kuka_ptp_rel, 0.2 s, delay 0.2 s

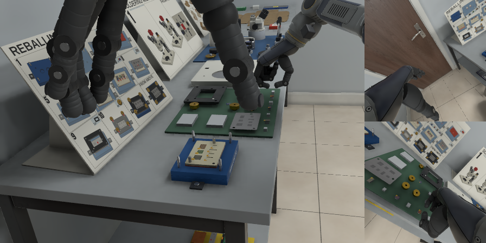R joints 63 5 -3 90 33 -77 -63, 342 -456 33, -1 1 -100, 100 0 -1, 3, tips 17 34 106, 18 60 108, 6 43 74, -10 40 66, -22 39 59. L joints -36 76 80 135 -48 -107 -85, 362 289 303, 0 0 -100, -100 0 0, 96, tips 15 12 123, 21 -106 124, 4 -106 125, -13 -107 122, -28 -104 102. Torso joints 640. Base. Camera 272 521 390, 30 -86 -41, -95 -29 -9

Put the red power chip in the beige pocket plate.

R: GRIP(2.7)
